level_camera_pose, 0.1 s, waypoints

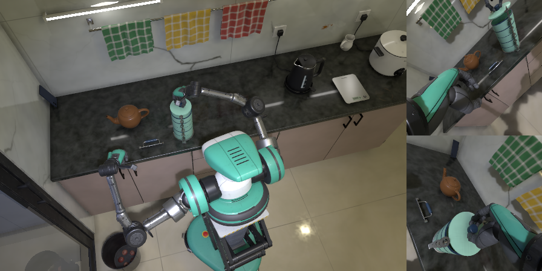R -132 1383 1037, 0 100 0, -73 0 69, 16, tips 15 30 124, 23 60 125, 6 61 125, -10 42 56, -22 41 51. L -394 1413 705, -1 100 9, 2 9 -100, 25, tips 15 -27 124, 24 -67 126, 6 -66 125, -10 -40 66, -22 -39 60. Base. Camera 2518, -1 85 52, 100 1 0
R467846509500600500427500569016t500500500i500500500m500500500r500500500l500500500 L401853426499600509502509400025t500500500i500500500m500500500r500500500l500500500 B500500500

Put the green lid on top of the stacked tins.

R467847509500600500427500568001t502520493i498490497m499491496r501499500 L401853426500600510501510400024 B500500501
